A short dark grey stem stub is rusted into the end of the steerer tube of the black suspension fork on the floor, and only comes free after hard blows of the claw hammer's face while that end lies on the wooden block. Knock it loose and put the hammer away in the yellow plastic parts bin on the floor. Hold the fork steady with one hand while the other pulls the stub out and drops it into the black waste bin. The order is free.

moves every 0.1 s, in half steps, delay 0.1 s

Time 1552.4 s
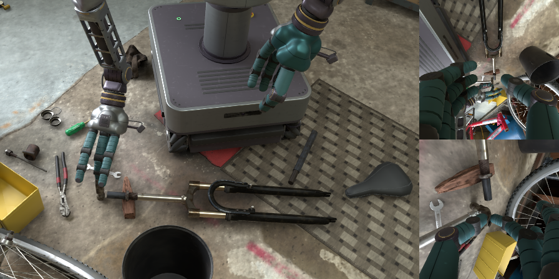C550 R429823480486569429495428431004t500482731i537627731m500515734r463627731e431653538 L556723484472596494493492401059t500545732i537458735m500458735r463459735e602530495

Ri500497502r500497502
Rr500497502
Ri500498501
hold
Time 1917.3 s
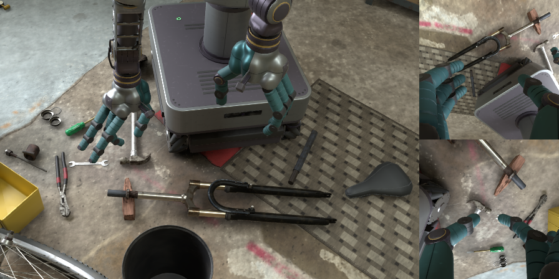C550 R453803505496599489429489431045t500462732i537664706m500535734r463659711e473612482 L546732477500600500410500544131t500588732i537428734m500428734r463427734e559536496

R517500457493464506500 L499468491500462500500t500488500i500512500m500512500r500512500
R519500458493464506500 L499468491499464502500t500488500i500512500m500512500r500512500
R520500456495462507500 L499470491499464502500t500488500i500512500m500512500r500512500e526484500
R520502456495462507500 L501470492502464501500t500489500i500512500m500512500r500512500
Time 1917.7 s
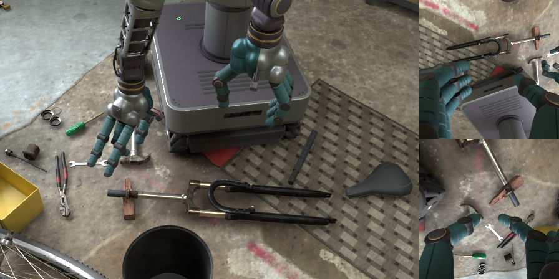C550 R457804495496599484449484415045t500462732i537664706m500535734r463659711e485613482 L546727475500600500402500518104t500575732i537443734m500443734r463441734e561531497

R518502456493464506500 L499476493502464501500t500488500i500512500m500512500r500512500
R518500456493464506500 L497480492501464503500t500488500i500505500m500505500r500511500
R519500458493464506500 L493488495502464505500t500488500i500505500m500505500r500505500e542504491
R520502456493466506500e525512508 L496492494504464506500t500488500i500503500m500503500r500504500
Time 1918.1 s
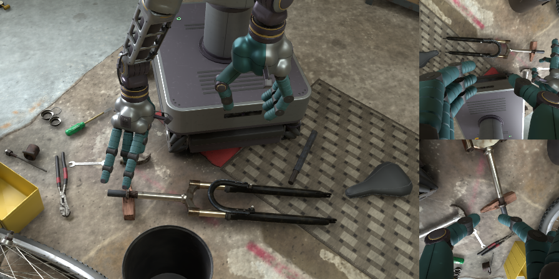C550 R461805486498598480475480405045t500462732i537664706m500535734r463659711e495615483 L545722473499600500400499492078t500562732i537456734m500456734r463455735e565527497

R517512457494468504500e505514509 L494498493505466509500t500488500
R511526461496474505500e491524511 L489504495504466510500t500488500i500502500e560524486
R508546469497482503500e468538519 L489512495504464512500t500497499i500503500m500503500r500503500e566534486
R505556472497492501500e459550526 L488516497505464513500t500499499i500500501m500500501r500501500e573540485
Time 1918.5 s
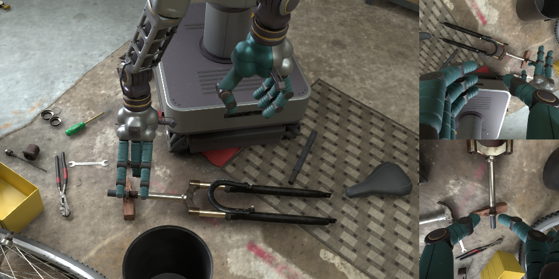C550 R464808477500597477498477403045t500462732i537664706m500535734r463659711e497618485 L544722472495600503406496467062t500549732i537459734m500459734r463459734e574529495

R501560481e463556532 L487520499505466513500t500498499i500500501m500499500e575546485
R502554486e461552532 L487524499505466515500t500493499i500502500m500502500r500502500e570548488
R499542491e461542527 L486526498504466517500t500498500i500500499m500500499r500499500
R499526493e475530520 L486524498504466517500i500501499m500501500r500499500
